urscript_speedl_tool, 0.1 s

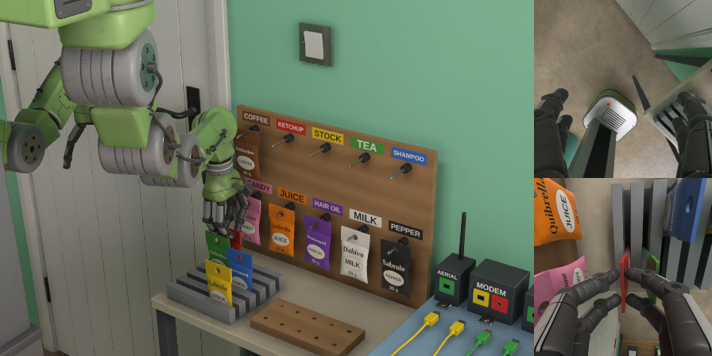R -112 891 1722, 7 99 8, -62 10 -78, 5, tips 18 -11 146, 18 11 146, -18 11 146, -18 -10 147. L -398 745 1802, 0 100 0, 99 0 11, 126, tips 18 74 147, 18 -74 147, -18 -74 147, -18 74 147. Base. Camera 1011, -1 41 91, 100 3 0

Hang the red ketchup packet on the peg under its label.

speedl(in_tool([0.000, 0.000, 0.000, 0.00, 0.00, 0.00]), a=5) # right
rq_move(255) # right
set_thumb([0.000, 0.012, 0.000]) # right
set_index([0.000, -0.013, 0.000]) # right
set_middle([0.000, -0.013, 0.000]) # right
set_ring([0.000, 0.015, 0.000]) # right
speedl(in_tool([0.000, 0.000, 0.000, 0.00, 0.00, 0.00]), a=5) # left
rq_move(0) # left
set_thumb([0.000, 0.000, 0.000]) # left
set_index([0.000, 0.000, 0.000]) # left
set_middle([0.000, 0.000, 0.000]) # left
set_ring([0.000, 0.000, 0.000]) # left
set_base([0.000, 0.000, 0.00])
